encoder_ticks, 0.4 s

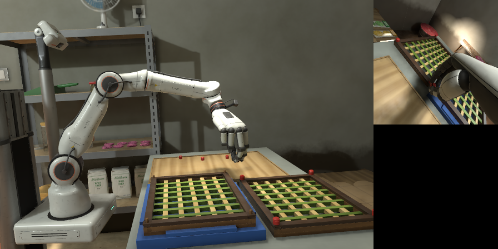R joints -18 26 77 -66 87 65, 715 68 872, 2 -3 -100, 47 -88 4, 8, tips 22 51 176, 33 81 178, 9 79 178, -14 61 80, -31 59 72. Torso joints 291. Base. Camera 593 -1077 1171, -6 99 -14, 100 5 -6
1845,2339,2930,1299,3041,2786,8,22,51,176,33,81,178,9,79,178,-14,61,80,-31,59,72,291,0,0,2048

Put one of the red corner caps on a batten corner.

1946,2260,3046,1328,2874,2756,0,21,62,173,32,76,177,8,74,176,-14,62,79,-30,59,73,291,0,0,2048
